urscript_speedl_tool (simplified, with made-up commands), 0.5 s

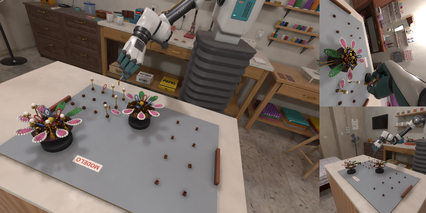R -85 290 537, -50 86 -15, 20 -5 -98, 5, tips 15 32 124, 16 60 126, 6 43 71, -10 40 63, -21 39 57. Base. Camera 475, 10 60 79, 99 -16 0

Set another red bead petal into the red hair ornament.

speedl(in_tool([0.052, 0.061, -0.028, 0.35, -0.04, 0.61]), a=5)
rq_move(255)
set_thumb([0.000, 0.000, 0.000])
set_index([0.000, 0.000, 0.000])
set_middle([0.000, 0.000, 0.000])
set_ring([0.000, 0.000, 0.000])
set_little([0.000, 0.000, 0.000])
set_base([0.000, 0.000, 0.000])
